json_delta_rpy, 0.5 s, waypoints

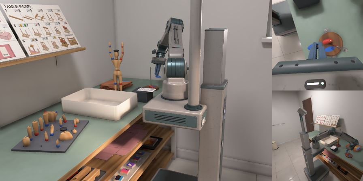R 358 -478 137, 8 39 -92, 98 -20 0, 5. Base. Camera -361 1367 564, 42 -86 -27, -90 -43 -3

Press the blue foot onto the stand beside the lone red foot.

{"arm": {"position": {"x": 31.3, "y": -55.0, "z": -50.5}, "rotation": {"roll": -0.3, "pitch": 0.0, "yaw": 0.8}, "grip": 0.00}}
